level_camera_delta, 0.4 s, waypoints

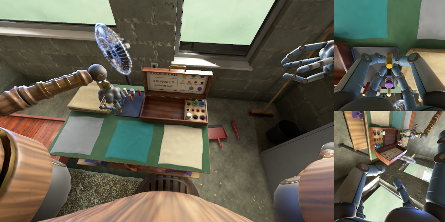R 539 388 470, -80 56 22, -28 -67 69, 40, tips 0 -30 179, 146 0 157, 0 30 179, -146 0 157. L -335 714 490, 0 100 0, -77 0 -64, 29, tips 0 25 178, 25 0 179, 0 -24 179, -24 0 179. Camera 1630, 0 85 53, 100 0 0

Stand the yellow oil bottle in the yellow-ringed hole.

R500500500500500500499i500500501m500500500r500500500 L500502500500500500493t500496500i496500500m500504500r505500500
